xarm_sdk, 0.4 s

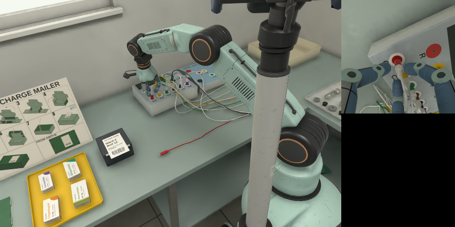R 621 157 123, 8 -13 -99, 59 -79 15, 23, tips 0 -21 147, 17 9 146, -17 9 146. Base. Camera -252 528 785, 67 -36 -65, -52 -85 -6
arm.set_servo_cartesian([621.1, 157.3, 123.1, 171.5, 0.9, 36.8])
arm.set_gripper_position(140)
arm.move_thumb(0.0, -21.1, 146.7)
arm.move_index(16.5, 8.9, 146.0)
arm.move_middle(-16.7, 9.3, 146.4)
base.move(0.0, 0.0, 0.0)

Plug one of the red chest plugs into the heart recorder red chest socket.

arm.set_servo_cartesian([621.4, 157.4, 123.9, 171.9, 0.9, 36.7])
arm.set_gripper_position(92)
arm.move_thumb(0.0, -16.1, 146.7)
arm.move_index(13.2, 7.3, 146.2)
arm.move_middle(-13.3, 7.7, 146.6)
base.move(0.0, -0.1, 0.0)
